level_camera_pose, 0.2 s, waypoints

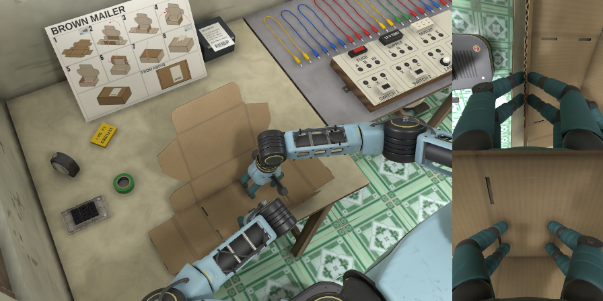R 132 1079 533, -3 100 5, -84 0 -54, 54, tips 19 -35 131, 19 35 131, -19 35 131, -19 -35 131. L 103 1042 378, -14 97 22, -53 -26 81, 0, tips 18 7 127, 19 -8 128, -19 -9 128, -19 6 126. Base. Camera 1098, 3 86 51, 100 -3 0
R533770383497600505416500446054t500500500i500500500m500500500r500500500 L526760345486597522447474581000t500500500i500500500m500500500r500500500 B500500500

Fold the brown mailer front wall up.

R533772383496600505416500446071t500498501i500514501r500499500 L523759348500600500445500584000t500498499i500511494m500511495r500493497 B500499499
